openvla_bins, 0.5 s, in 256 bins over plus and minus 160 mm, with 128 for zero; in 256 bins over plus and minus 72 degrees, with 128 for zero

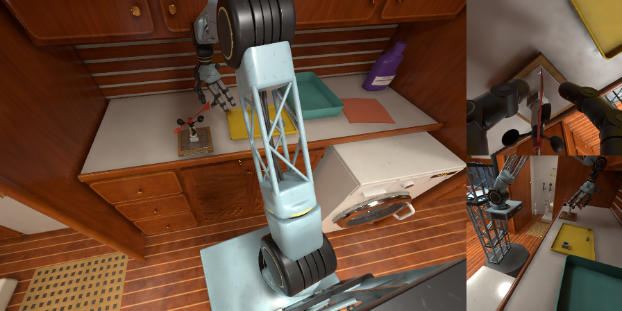R -121 -262 893, -2 72 69, 84 38 -38, 33, tips 0 -29 176, 30 124 157, 0 27 178, -30 125 157. Base. Camera 1593, 0 -64 -77

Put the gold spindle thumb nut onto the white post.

147 101 130 132 107 103 57 128 128 128 128 128 128 128 128 128 128 128 128 128 128 128
